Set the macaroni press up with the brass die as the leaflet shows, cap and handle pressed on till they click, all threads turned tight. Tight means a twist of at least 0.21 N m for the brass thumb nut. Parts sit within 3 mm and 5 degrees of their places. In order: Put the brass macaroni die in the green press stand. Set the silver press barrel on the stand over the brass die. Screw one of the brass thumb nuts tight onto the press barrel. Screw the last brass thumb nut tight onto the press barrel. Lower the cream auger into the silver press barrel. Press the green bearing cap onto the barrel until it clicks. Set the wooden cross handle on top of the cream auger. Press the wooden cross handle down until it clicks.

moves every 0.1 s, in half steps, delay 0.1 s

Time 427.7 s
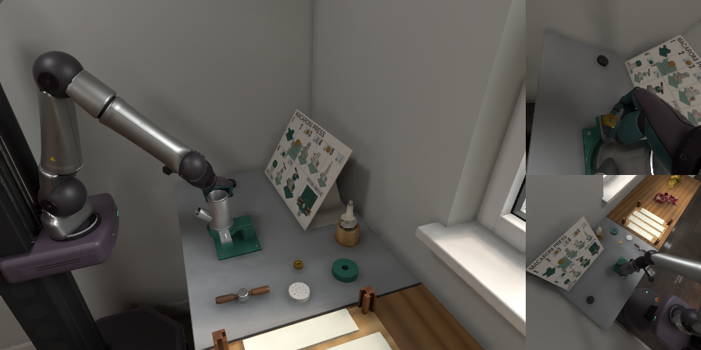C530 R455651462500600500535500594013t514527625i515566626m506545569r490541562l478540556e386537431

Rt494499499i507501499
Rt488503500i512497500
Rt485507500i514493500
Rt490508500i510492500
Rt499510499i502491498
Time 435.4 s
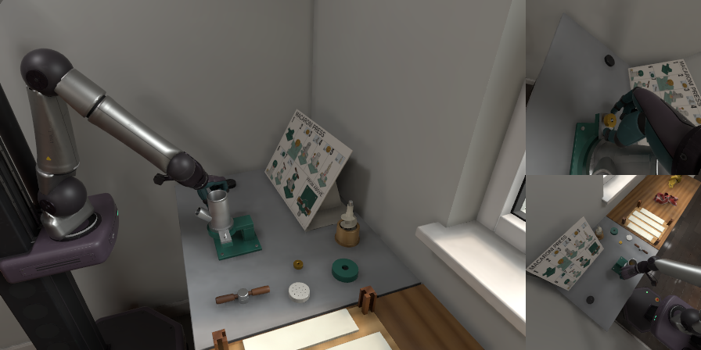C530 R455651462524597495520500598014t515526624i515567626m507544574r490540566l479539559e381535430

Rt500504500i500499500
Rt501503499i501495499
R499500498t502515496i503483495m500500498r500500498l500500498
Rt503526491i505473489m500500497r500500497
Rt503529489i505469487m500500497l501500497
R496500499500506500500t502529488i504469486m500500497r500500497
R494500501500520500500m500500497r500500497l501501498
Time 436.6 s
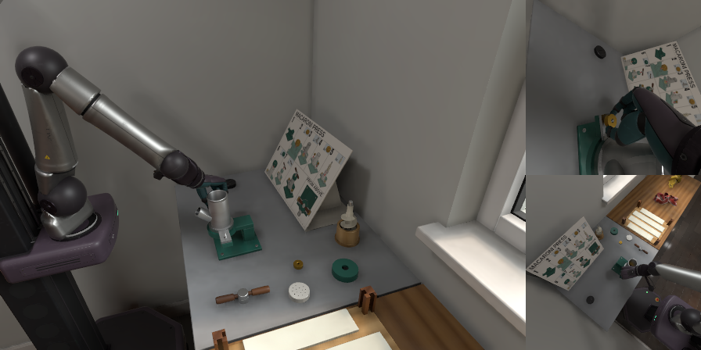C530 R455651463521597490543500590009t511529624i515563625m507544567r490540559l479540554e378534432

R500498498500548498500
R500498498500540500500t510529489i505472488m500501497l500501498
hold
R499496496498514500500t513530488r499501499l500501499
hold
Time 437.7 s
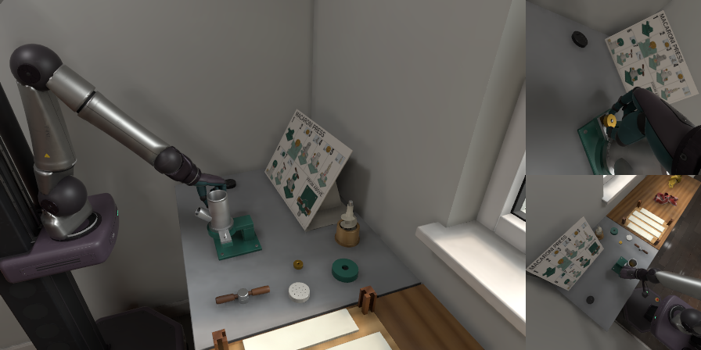C530 R455651463518597484567499574009t510529624i518563625m507545563r490543556l478542551e374533434

R499498498500526500500
Rt516531487
hold
Rt517531487
hold
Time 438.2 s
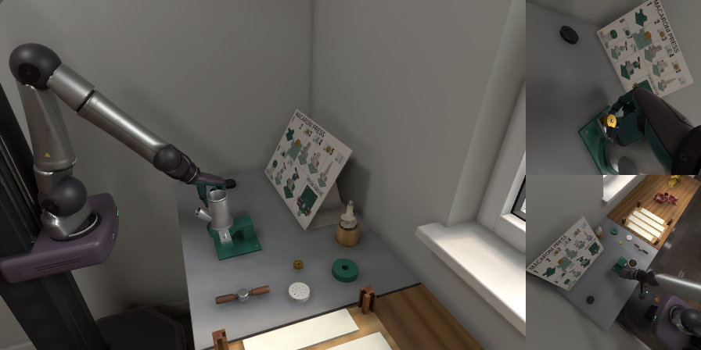C530 R455651463516597483575499566009t510529624i519563625m507545563r490543556l478542551e373533435

Rt518531487
Rt512519494i500481493
Rt502503499i500497499
Rt499498500i500502500
Rt500497500i501504500
Rt501493500i500506500m500500502r500499501l500499501
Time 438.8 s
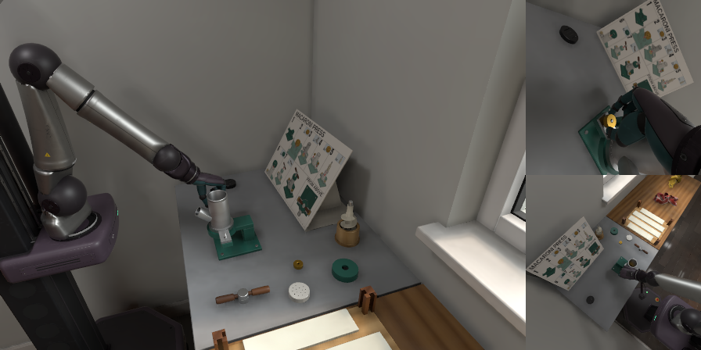C530 R455651463516597482576499566012t510528624i519564625m507545563r490543556l478542551e373533435

Rt503494500i498506500m500499506r500499502
Rt504497501i496506500m500498507r500498506l501498505
R498500500i497501500m499499507r500499504l501499504
R498492500t502498500i498503500m499500506r500498507l501499506
R500472502i499502500r500499505
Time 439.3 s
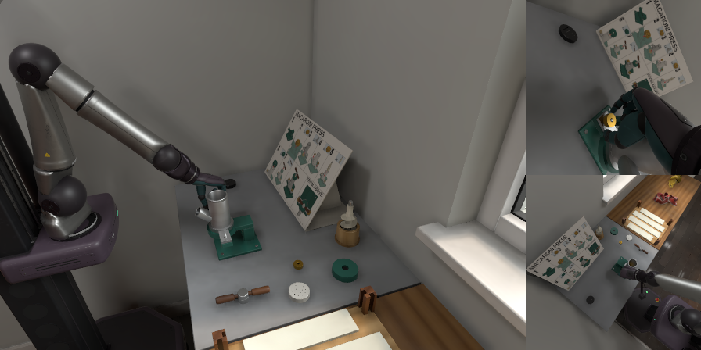C530 R455651462516597482576500565020t514522625i516572625m506543571r490541561l479540555e373533435

R499448506502496500500t501496500i499504500l500499504
R499420514504494501500t501497500r500500502l500500502
R500400518503494503500l500500501
R513382515505494505500
R530378505505494505500
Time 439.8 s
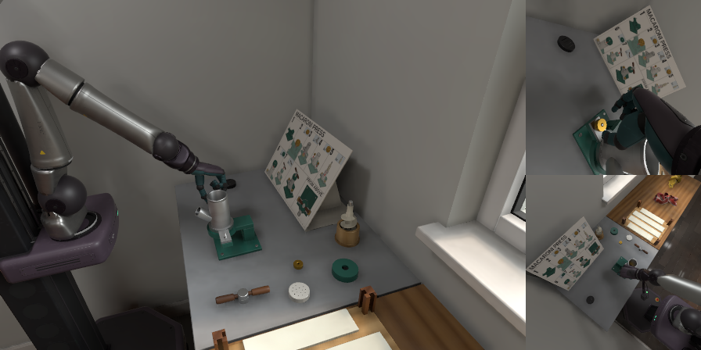C530 R455641465516597484574498567027t515518624i515576625m506544574r490540566l478539560e364532438

R559392486504492507500
R584416467504492507500
R604452447504490507500
R613484435507490506500
R615512425507490506500
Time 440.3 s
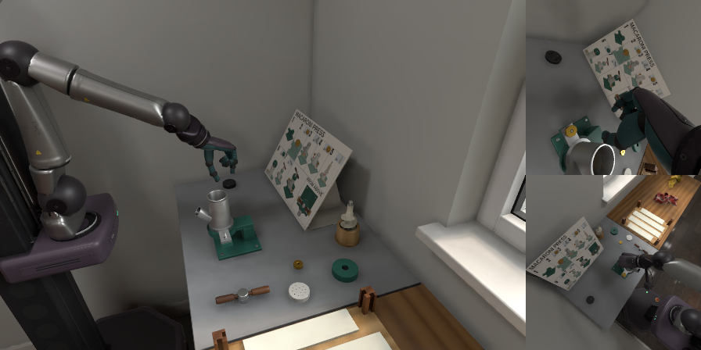C530 R467621462513598488571500571027t515518624i515576625m506544574r490540566l478539560e364532439

R612530420507490506500
R608546420507490506500
R602556420505490505500
R598564419505490505500e628558474
R592570420505492505500
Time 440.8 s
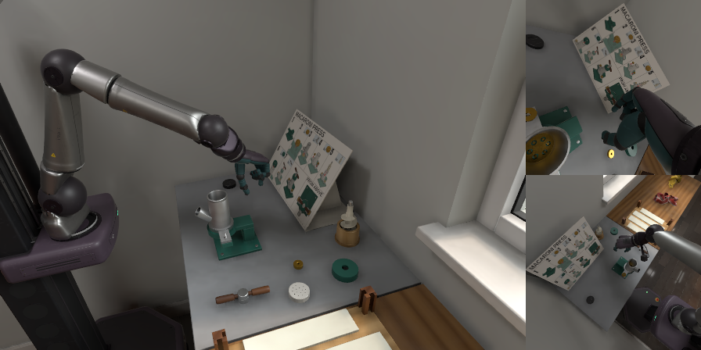C530 R489627448509599493565500576027t515518624i515576625m506544574r490540566l478539560e389538437

R588576419505492505500
R581584421505490505500
R577588422505490505500
R570592425505490505500
R561590428505492505500
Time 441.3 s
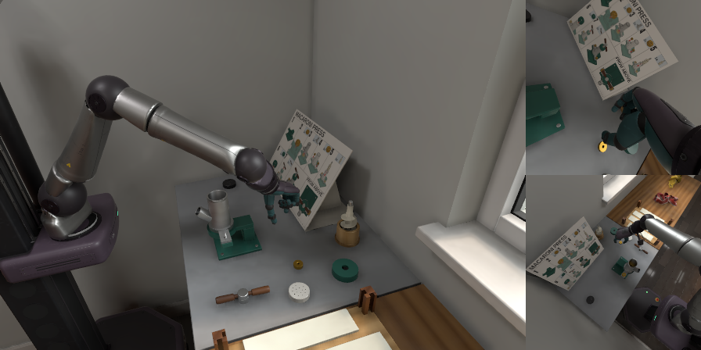C530 R508644431504600497560500580027t515518624i515576625m506544574r490540566l478539560e417557427

R549586436505492505500
R536578445
R526570455503496503500
R519560465502496500500
R512552476
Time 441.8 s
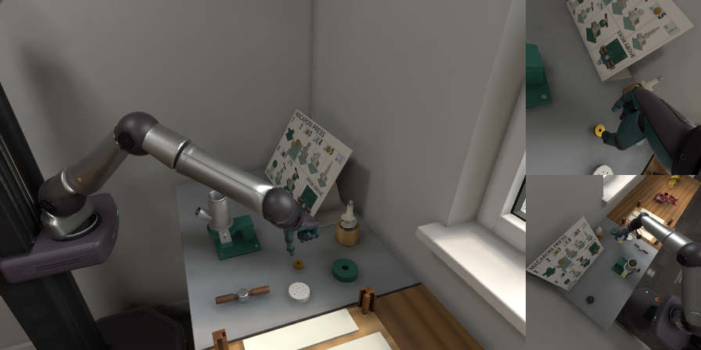C530 R517660419501600500556500583027t515518624i515576625m506544574r490540566l478539560e428573418

R506536485
R502518492500500500500
R499506498
hold
hold
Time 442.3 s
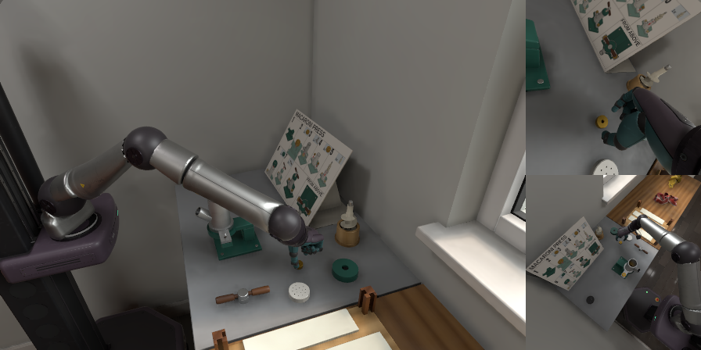C530 R518666417500600500555500583027t515518624i515576625m506544574r490540566l478539560e430577417

R491502502
R484504504
R484512504
R489520503t500504500i500496500
R494528501t500505500
R496530501t500504500
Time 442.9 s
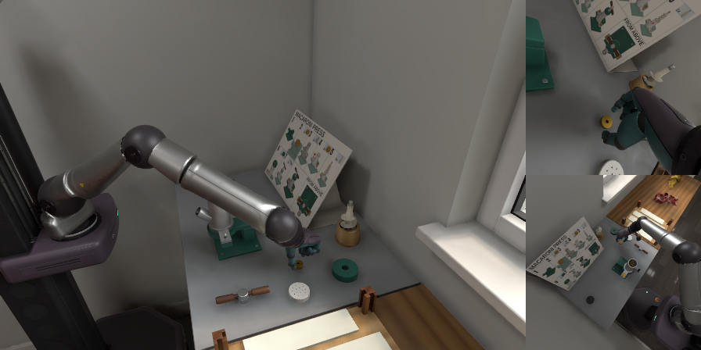C530 R516668417500600500555500583025t515519624i515574625m506544574r490540566l478539560e429576417

R498520500t500504499i500495499
Rt500499500i500499500
Rt500499500
Rt500503501i500496501
Rt500511500i500488500
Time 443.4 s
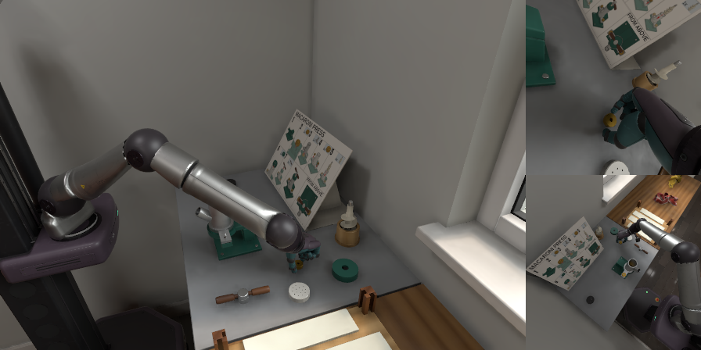C530 R516672417500600500555500583020t515522624i515571626m506543574r490540566l478539560e430578416

Rt500511500
Rt500502500i500496499
Rt501506498i502492497m500500499r500500498l501500498
R498500501t501512496i502487495m500500497r500500497
Rt501514496i502487496l501500497
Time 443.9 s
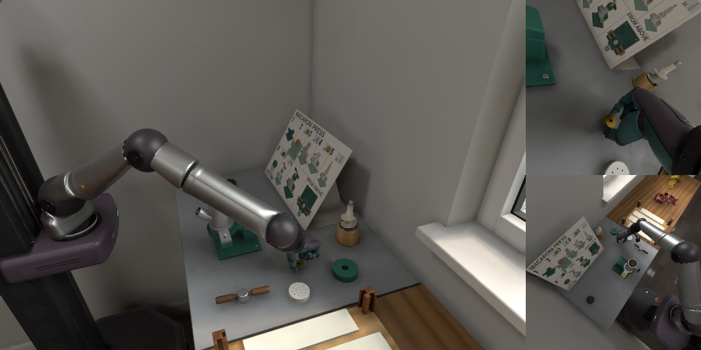C530 R516672417500600500555500583013t515526625i516565625m506544573r490540565l479539559e430578416

Rt501516496i501487496m500500497r500500497
Rm500500497r500500497l501500498
Rt501511498i501491498m500500497l500500498
Rt501506499i501495499m500500497r500500497l500500498
Ri501494499m500500497l500500498
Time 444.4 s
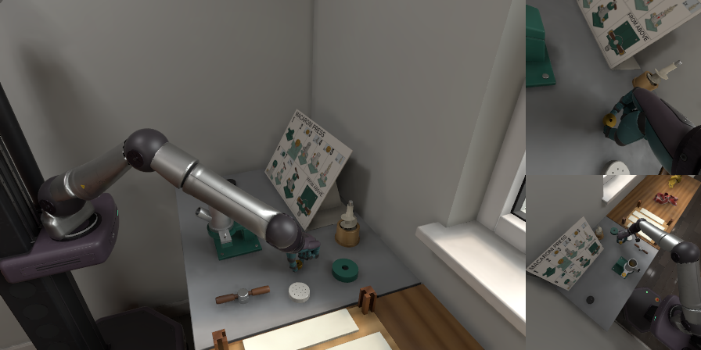C530 R516672417500600500555500583012t515528624i515565625m506544568r490540560l479539555e430578416

Rt500506498m500500497r500501498l500501498
R498494500m500501498e502502507
R496476501e498492510
R491454502r499502499e489476512
R478430505500502500500e472450514
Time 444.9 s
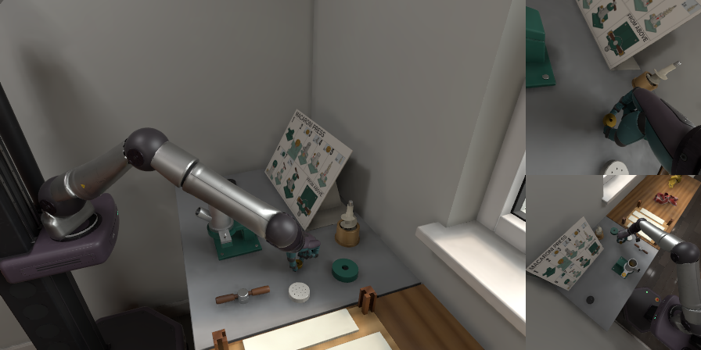C530 R516670417500600500555500583013t515527624i515565626m506545565r490541558l479540553e430576417

R459414508500504500500e457428516
R432410516500504500500e437406522
R408410521500504500500e420394524
R389418524500506500500t501507499i501492498e407392527
R378426528t501509498i501491497m500500499l500501499e398396529
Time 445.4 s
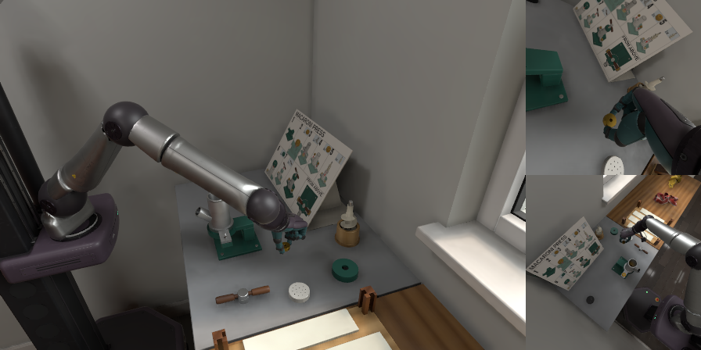C530 R503653420501600500558500582013t515527624i515565626m506545565r490542558l478540553e417558421

R372438528500506500500t501510498i502490497r500500499
R367448529500506500500t501512497i502489497m500500498r500501498
R372460528t501514497i502488497l500500499
R382470527501504502500t501515496i501486496
R397480524501504502500
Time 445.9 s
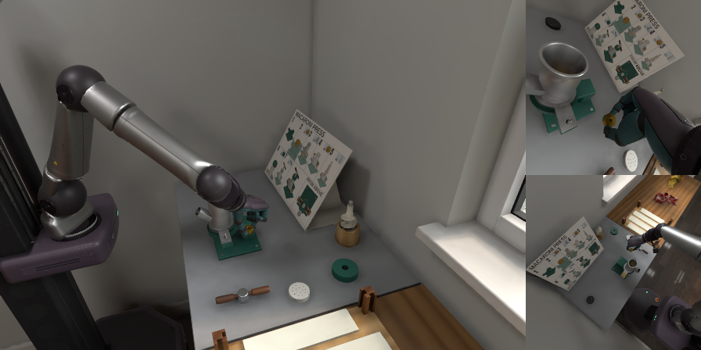C530 R481643425501600500561499580012t515528624i516565625m506545563r490543556l478541551e400544425

R413490520
R433504514
R452514509
R472516504t501511497i502488497
Rt500507498i501492498
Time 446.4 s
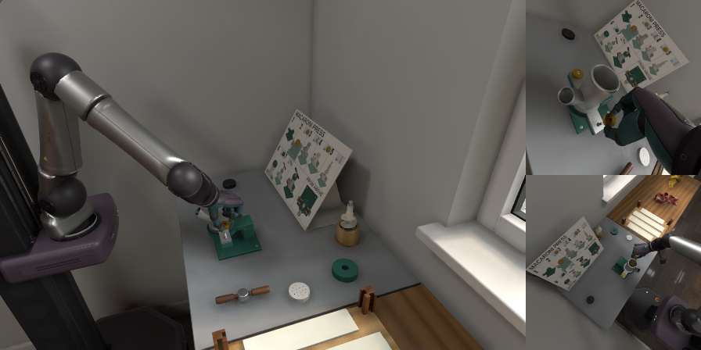C530 R466644429501600500562499579011t515529624i515565625m506545563r490543556l478541551e387537428

Rt500505499i501493499m500500501
Rr500499501l501500501
R498498500m500500502
Ri501493498
hold
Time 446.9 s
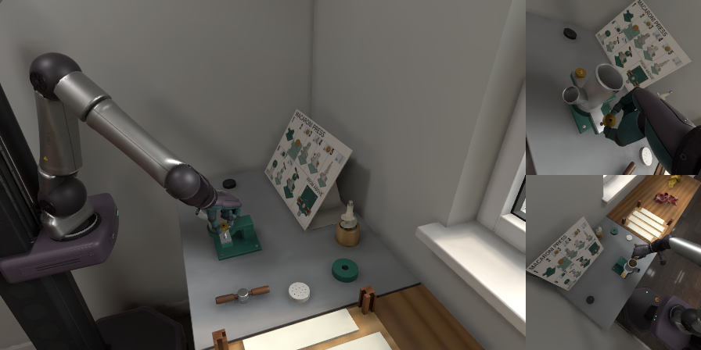C530 R465644429500600500562500579012t515527624i515565626m506544564r490542557l478541552e387537428

R500500500
R500504498498500500500
R500510498
R500512498
R500514500
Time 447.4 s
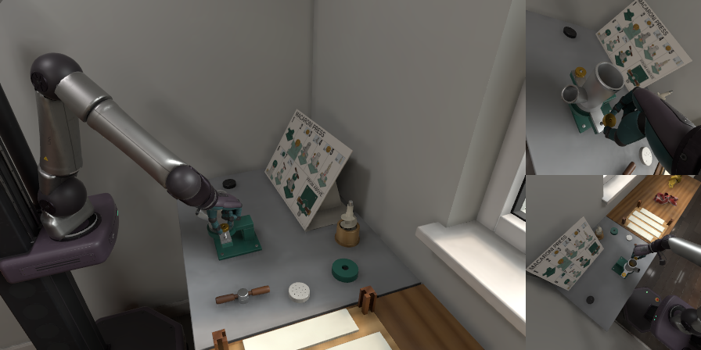C530 R466645429500600500562500579013t515527624i515565625m506545565r490542557l478541552e388538428

R498514500
R498514500
R498514500
R498514500
R498514500
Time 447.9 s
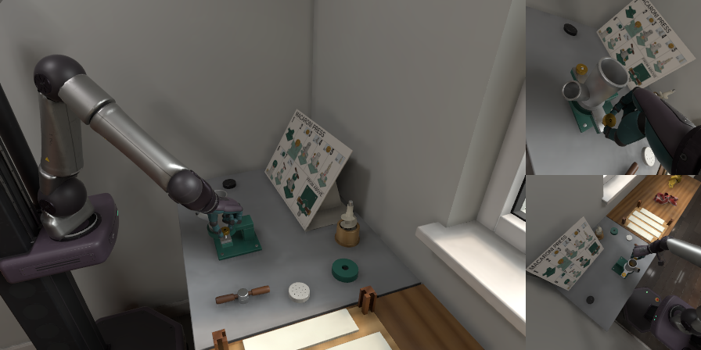C530 R466648429500600499562500579013t515527624i515565625m506545565r490542557l478541552e389539427

R498514500
hold
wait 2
Rt501512497i502488497r500500501
Rt500500499i500500499m500500502l500500501
Rt500495500i500505500m500500503r500499502l500499502
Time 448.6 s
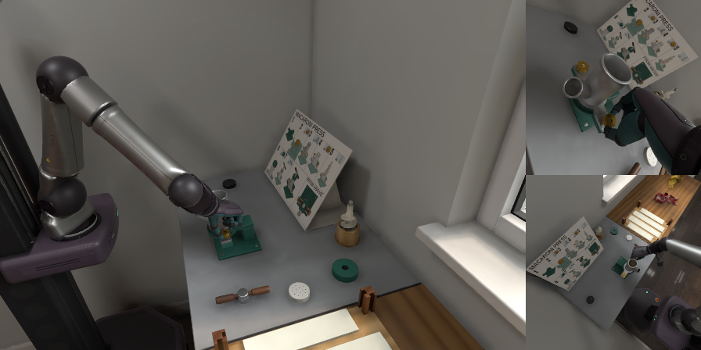C530 R466650429500600499562500579012t515527624i515565625m506544565r490542558l478541552e390539427

Rt496496500i504504500m500500503r500499503l500499502
Rt490499500i510501500m500500503l501500502
Rt485504500i515495500r500500502l501500502
Rt485507500i513493500m500500502
Rt493509500i506492500r500500501
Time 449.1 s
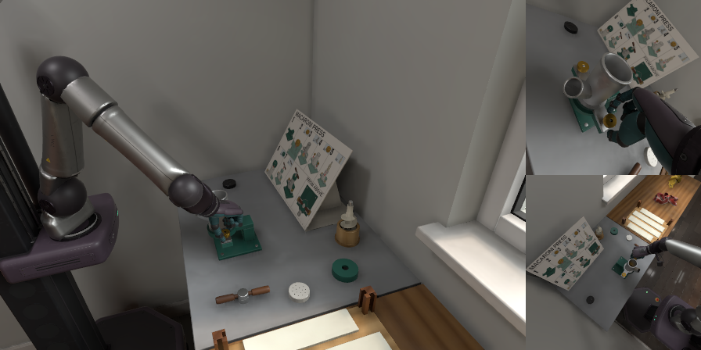C530 R466650429500600500562500579015t503525624i528566625m506544569r490541561l479540555e390539427

Rt503512500i498489498m500500501r500500501l500500501
Rt511514499i493486496m500500501r500500501
Rt513509500i493489497r500500501l500500501
Rm500500501
Rt511507499i493490496
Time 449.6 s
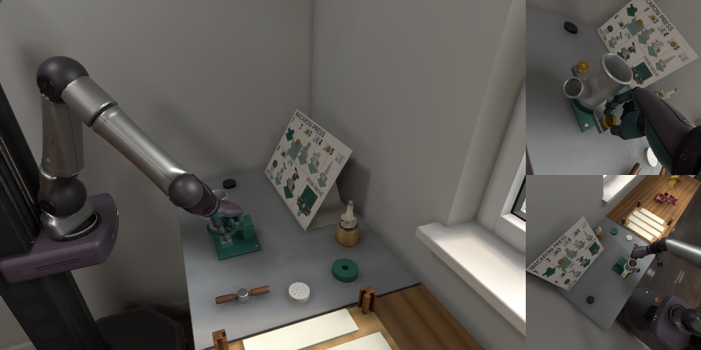C530 R466650429500600500562500579003t503534625i529560626m506544571r490541563l478540557e390539427

Rt511508498i493490496
Rt511509497i493489495r500500501
Rt511510496i493489495
Rt512511496i494489495
Rt511512496i495488496m500500501
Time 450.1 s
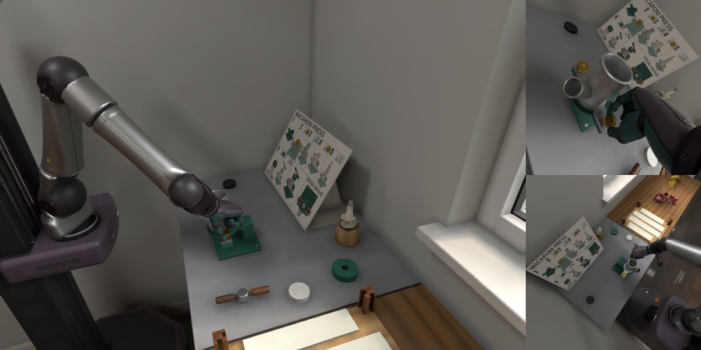C530 R466650429500600500562500579009t508530625i522563626m506544571r490541563l478540557e390539427

Rt510513496i497487496
Rt503499500i496501500
Rt502496500i498503500l500500501
Rt501494500i499505500
Rt499496500i502504500
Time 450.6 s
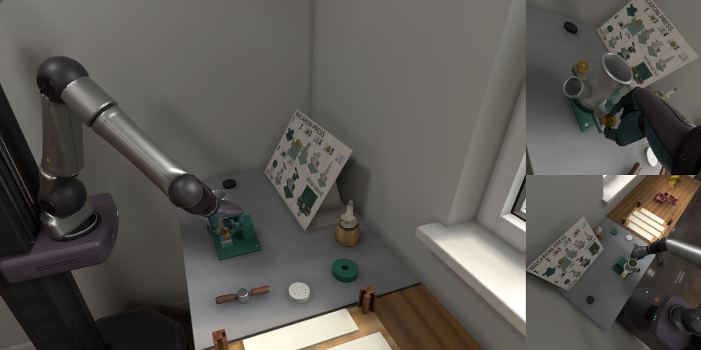C530 R466650429500600500562500579014t515526625i515566626m506544572r490541564l478540557e390539427

Rt492499500i508502500
Rt486504500i513497500
Rt484507500i514493500
Rt490509500i509492500
Rt499510500i501490499
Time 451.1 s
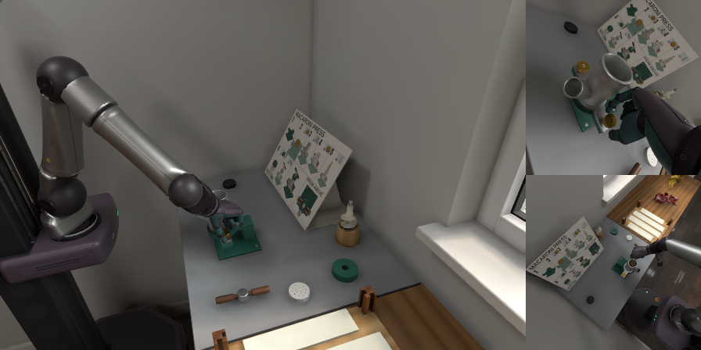C530 R466650429500600500562500579010t498528625i531563626m506544572r490541564l478540558e390539427

Rt508513499i494487497
Rt511514498i492486496
Rt511507499i494490496
Rt511506499
Rt512506499i494491496
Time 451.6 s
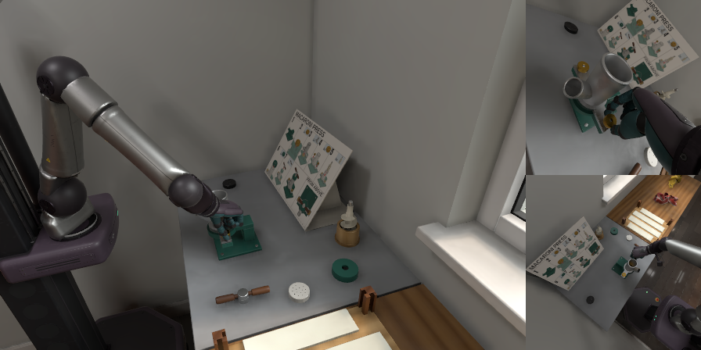C530 R466650429500600500562500579002t502534625i528558626m506544572r490541564l478540558e390539427

Rt512508498i493491496
Rt512509497i492490495
Rt512510496i493490495
Rt512511496i494489495
Rt511513496i496488496
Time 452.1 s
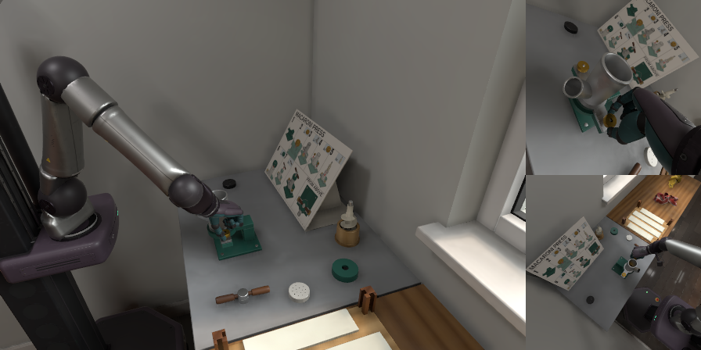C530 R466651429500600500562500579010t509529625i520563625m506544572r490541564l478540558e391539427

hold
Rt502498500i498502500
Rt501495500i499505500
Rt500495500i501505500
Rt495497500i505503500
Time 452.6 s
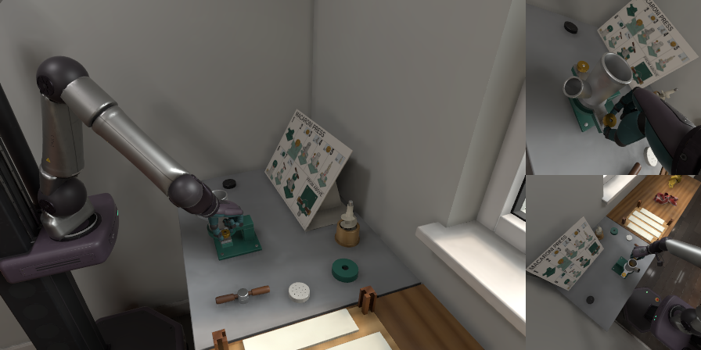C530 R466650429500600500562500579016t515525625i515567625m506544572r490541564l478540558e390539427

Rt488501500i511499500
Rt484506500i514495500
Rt487508500i513493500
Rt496510500i505491500
Rt506512499i497488498
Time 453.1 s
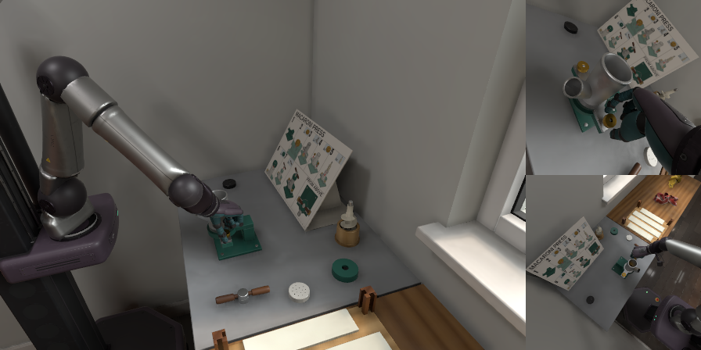C530 R466650429500600500562500579010t498528625i532563625m506544572r490541564l478540558e390539427

Rt511514498i492486496
Rt512508499
hold
Rt511507499i493491496
Rt512508498
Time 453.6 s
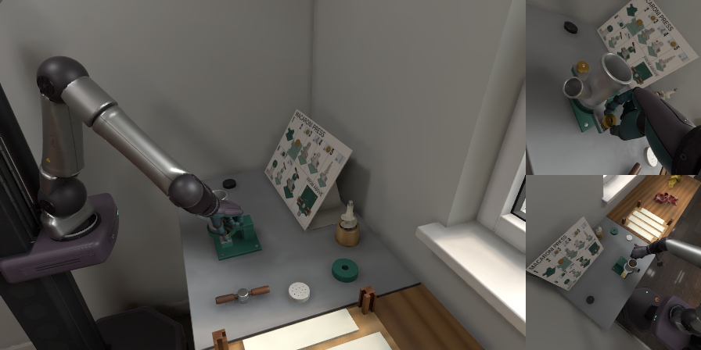C530 R466650429500600500562500579003t503534625i529558625m506544572r490541564l478540558e391539427

Ri492491496
Rt513510497i493490496
Rt513511496i494489495
Rt512513496i495488496
Rt510514496
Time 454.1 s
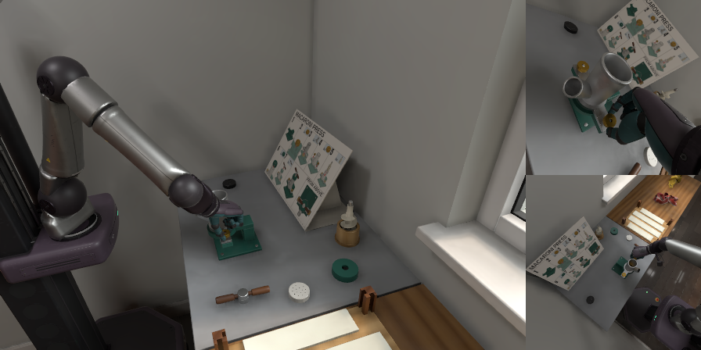C530 R466650429500600500562500579010t510528625i519563626m506544572r490541564l478540558e390539427

Rt504499500i497501500
Rt502496500i499504500
Rt501494500i500505500
Rt498496500i503504500
Rt491500500i509501500
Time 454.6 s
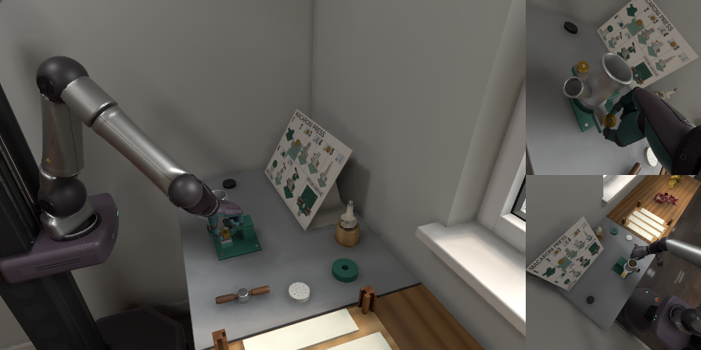C530 R466650429500600500562500579018t514523625i516568626m506544572r490541564l478540558e390539427

Rt485505500i513496500
Rt485508500i514493500
Rt492509499i508492499
Rt502511499i500490498
Rt509513499i493487497
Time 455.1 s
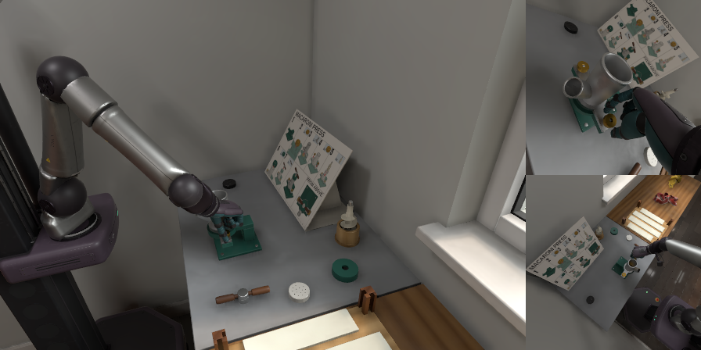C530 R466650429500600500562500579007t498531625i532561625m506544572r490541564l478540558e390539427

Rt511513498i492486496
Rt511507500i493490497
Rt512507499
Ri493490496
Rt512508498
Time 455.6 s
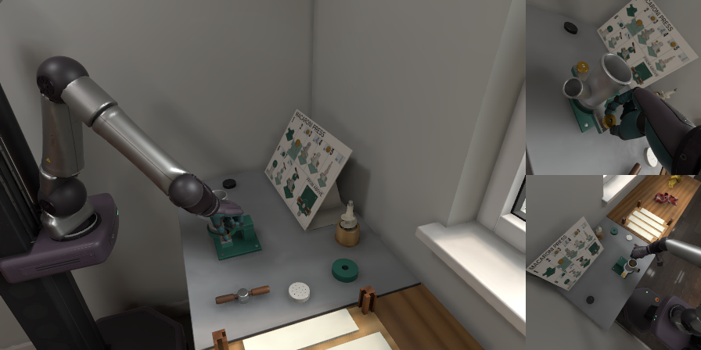C530 R466650429500600500562500579004t503533625i527560626m506544572r490541564l478540558e390539427

Rt513509497i494489495
Rt513510496i494489495
Rt513511496i494488495
Ri495487495
Rt510513496i498487496
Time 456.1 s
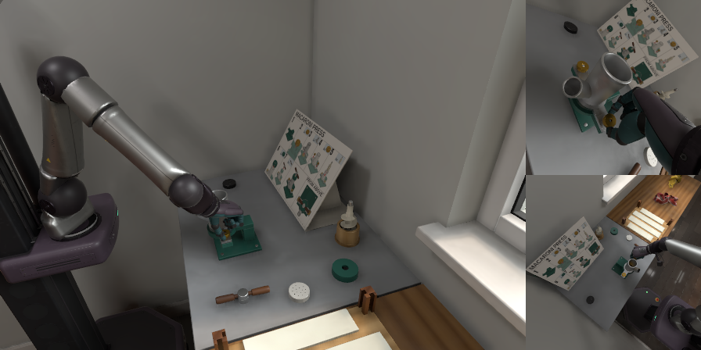C530 R466650429500600500562500579010t511529624i518564625m506544572r490541564l478540558e391539427

Rt503497500i498502500
Rt501494500i499505500
Rt499495500i501505500
Rt493497500i506503500
Rt487502500i512498500
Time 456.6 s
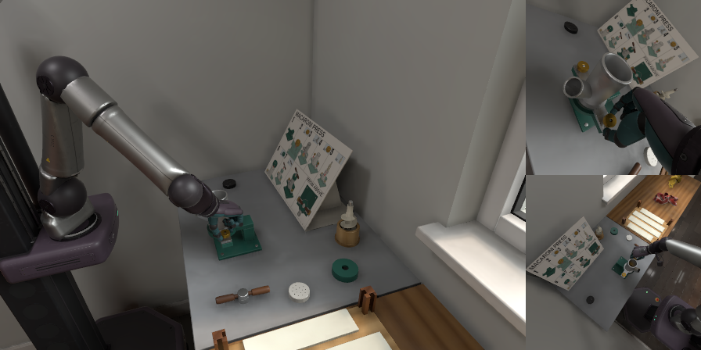C530 R466650429500600500562500579018t513523624i517569625m506544572r490541564l478540558e390539427

Rt484507500i514493500
Rt489509500i511492500
Rt498510500i503491499
Rt507512499i496488497
Rt511514498i492486496
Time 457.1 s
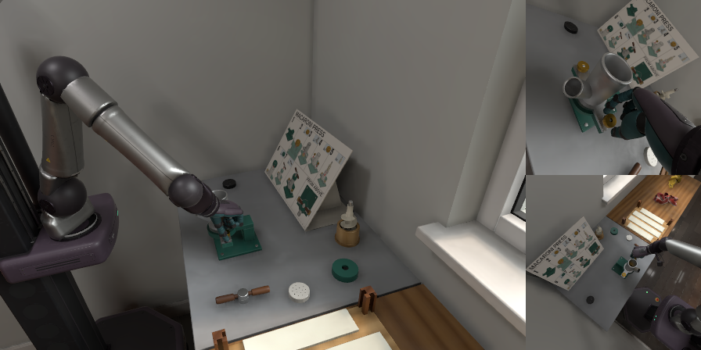C530 R466650429500600500562500579004t499533625i531559625m506544572r490541564l478540558e390539427

Rt511507499i493490497
hold
Rt511507499i494491496
Rt511508498i494491496
Rt512509497i493490495
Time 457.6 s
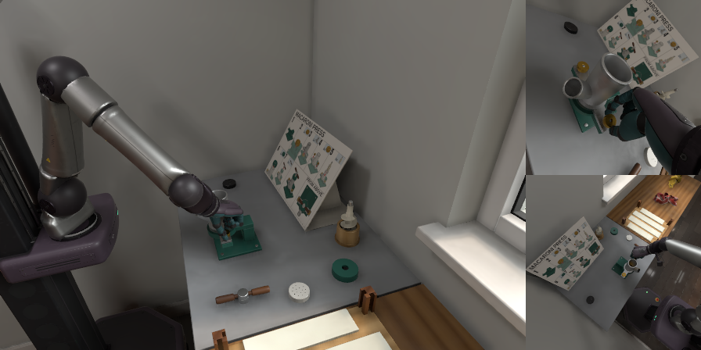C530 R466650429500600500562500579005t504532625i526560625m506544572r490541564l478540558e391539427

Rt512510497i493490496
Rt512511496i494489495
Rt511513496i496488496
Ri497488496
Rt503498500i497502500
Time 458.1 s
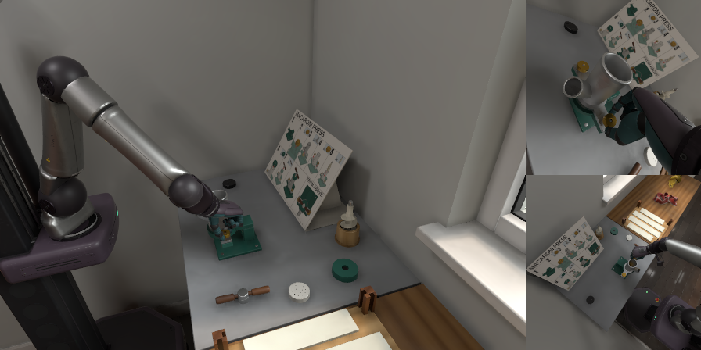C530 R466651429500600500562500579011t513528625i517563625m506544572r490541564l478540558e391539427

Rt501495500i498505500
Rt500495500i500506500
Rt496497500i504504500
Rt490501500i510500500
Rt485505500i514495500
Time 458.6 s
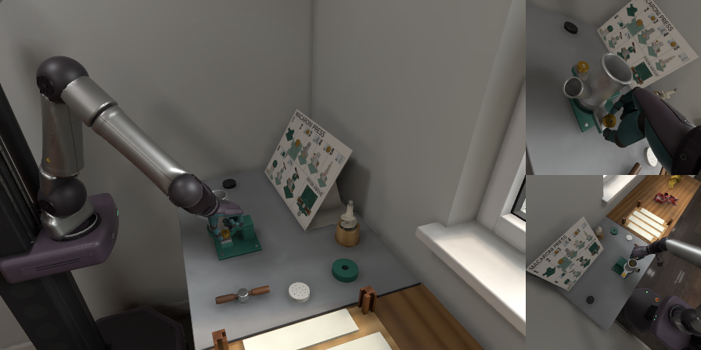C530 R466650429500600500562500579018t511523625i520569625m506544572r490541564l478540558e390539427

Rt486508500i513492500
Rt493509500i506491500
Rt503512499i498489498
Rt511514498i493486496
Rt513509499i493489497
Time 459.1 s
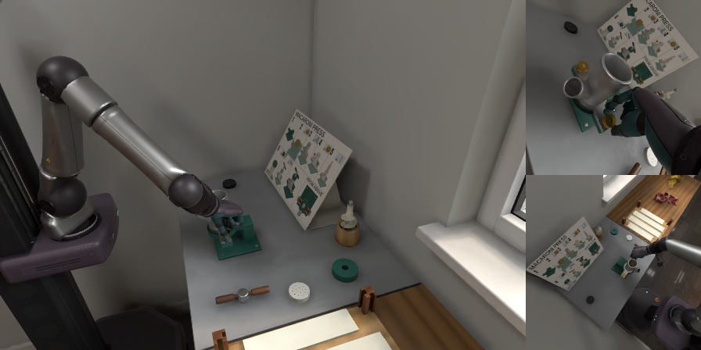C530 R466650429500600500562500579002t500535625i530558625m506544572r490541564l478540558e390539427

hold
Rt511507499i494491496
Rt512508498i494491495
Rt512508497i493490495
Rt513509497i493490496
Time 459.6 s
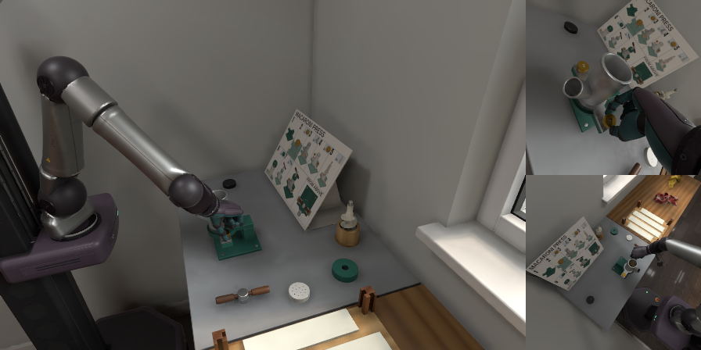C530 R466650429500600500562500579005t504532625i526560625m506544572r490541564l478540558e390539427

Rt513511497i494489496
Ri495488496
Rt511514496i496488496
Rt505499500i496502500
Rt503496500i498504500
